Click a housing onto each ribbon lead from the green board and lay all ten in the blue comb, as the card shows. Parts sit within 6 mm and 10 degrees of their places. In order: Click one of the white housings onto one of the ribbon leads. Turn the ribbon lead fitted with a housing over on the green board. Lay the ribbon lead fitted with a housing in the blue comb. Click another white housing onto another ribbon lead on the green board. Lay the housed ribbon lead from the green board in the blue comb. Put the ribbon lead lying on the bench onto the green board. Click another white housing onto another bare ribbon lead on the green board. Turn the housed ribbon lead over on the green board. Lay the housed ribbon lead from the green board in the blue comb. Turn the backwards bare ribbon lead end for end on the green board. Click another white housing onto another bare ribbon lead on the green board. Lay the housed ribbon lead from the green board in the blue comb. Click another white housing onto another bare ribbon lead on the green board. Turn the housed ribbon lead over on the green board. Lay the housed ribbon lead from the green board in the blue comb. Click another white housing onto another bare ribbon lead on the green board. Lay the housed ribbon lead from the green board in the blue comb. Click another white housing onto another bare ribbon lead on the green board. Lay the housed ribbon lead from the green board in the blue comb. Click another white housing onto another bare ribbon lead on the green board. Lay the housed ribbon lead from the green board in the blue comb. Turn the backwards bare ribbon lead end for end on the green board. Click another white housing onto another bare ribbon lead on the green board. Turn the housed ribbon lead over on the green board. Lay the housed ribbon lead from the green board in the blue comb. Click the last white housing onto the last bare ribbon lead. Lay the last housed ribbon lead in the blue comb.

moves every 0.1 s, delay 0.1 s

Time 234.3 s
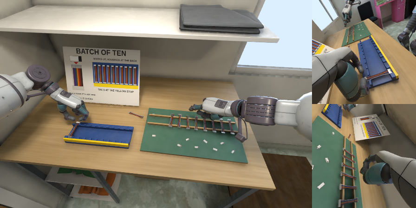C544 R556630364511590543420483557000t544596617i540636650m507550580e657539265 L398643365502598481400501499007t524461633i526422635m509445592e344570275 E500546

hold
hold
hold
L506495499t500502500i500499500e499495500
L514489497501500500500
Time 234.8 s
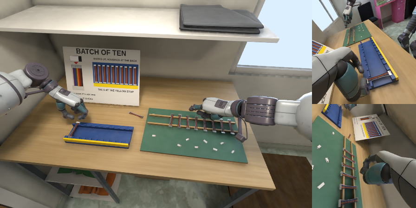C544 R556630364511590542420483557000t544596617i540636650m507550580e657539265 L398642365502598481400501499007t524461633i526422635m509445592e344569275 E500546

L532485493502501499500i500499500
L548488489503502499500
L559490487503502499500e502501503
L562492487504501499500e504502506
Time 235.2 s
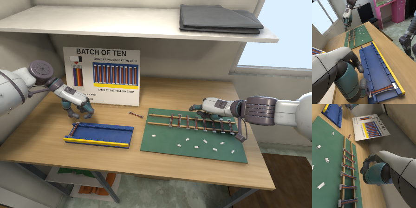C544 R556630364511590542420483557000t544596617i540636650m507550580e657539266 L413637362502599484400502501009t524463633i526421635m509445592e344568275 E500546

L563496487504502498500e507505508
L563499486503502498500e510509510
L563501486503502498500e512510513
L564503486504501497500e514512515
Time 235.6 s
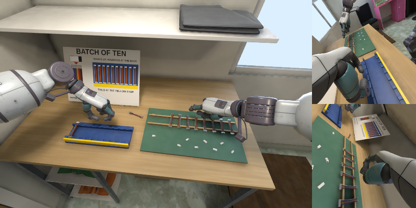C544 R556630364511590543420483557000t544596617i540636650m507550580e657539266 L439635357503599488400503503009t524463633i526421635m509445592e348571280 E500546

L564505487504502497500e517513516
L563506487504502498500e520514518
R500500500 L563509487504502498500e523515520
L562513486504501498500e525517520
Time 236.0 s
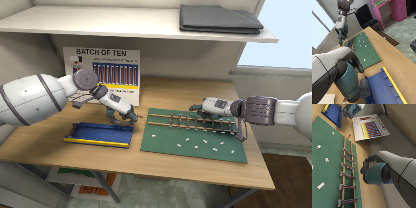C544 R556630364511590543420483557000t544596617i540636650m507550580e657539266 L465637352504600494400505506009t524463633i526421635m509445592e356577288 E500546

L558518487504501498500e526519518
L551523489504502498500e526520515
L534524493
L518519497
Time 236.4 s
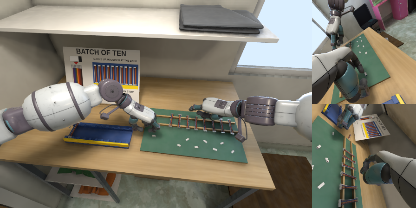C544 R556630364511590542420483557000t544596617i540636650m507550580e657539265 L488645347506600498401506509009t524463633i526421635m509445592e366584294 E500546

L505512499501500499500
hold
hold
hold
